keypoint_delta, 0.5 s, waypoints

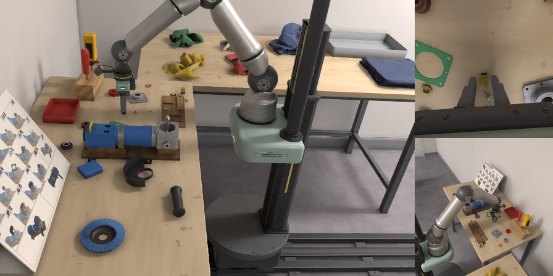R -253 816 1407, 0 100 0, -17 0 99, 26. Camera 847, 5 55 83, 100 -8 0

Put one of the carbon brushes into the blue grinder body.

R500503500498500518504500483
